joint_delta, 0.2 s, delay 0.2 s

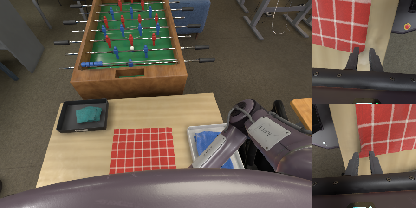R joints 52 15 -139 111 -40 -69 87, 130 -92 37, 26 0 -97, 97 1 26, 22. L joints 23 57 -123 116 36 -56 -12, 128 195 38, 26 0 -97, -97 -1 -26, 22. Torso joints 878. Base. Camera 122 -3 814, 52 -4 -85, -7 -100 0

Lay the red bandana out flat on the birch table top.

R451576593566401435493500 L475532494568601489390500 T499
